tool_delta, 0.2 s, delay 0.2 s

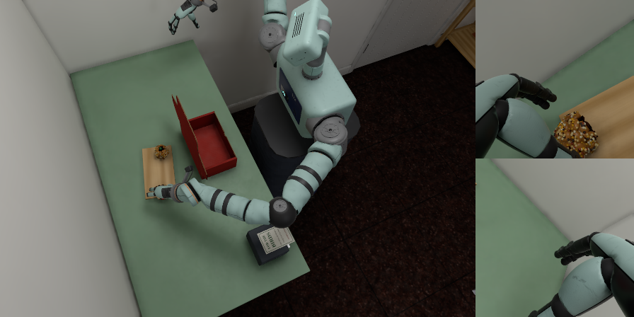R -143 942 989, 0 100 0, -93 0 -36, 81, tips 13 -10 103, 18 89 104, 3 90 105. L -198 1142 398, -14 91 39, 98 7 21, 78, tips 13 6 104, 18 -85 105, 3 -85 105. Base. Camera 1225, 6 91 42, 100 -7 0

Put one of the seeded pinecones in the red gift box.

R500500500 L499494546500499499482t500490500i500511500m500511500 B500500500
